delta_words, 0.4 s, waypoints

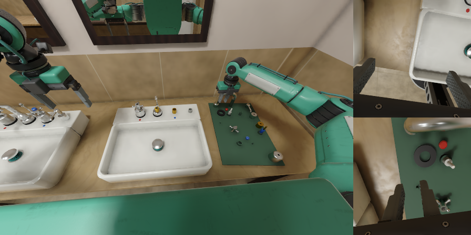R 279 483 533, 0 100 0, 100 0 8, 24. L -361 278 288, 0 100 0, 100 0 8, 110. Base. Camera 629, 0 77 63, 100 0 0

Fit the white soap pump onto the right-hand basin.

R right 82 down 35 away 3 tipaway 0 L right 1 tipaway 0 B500500500
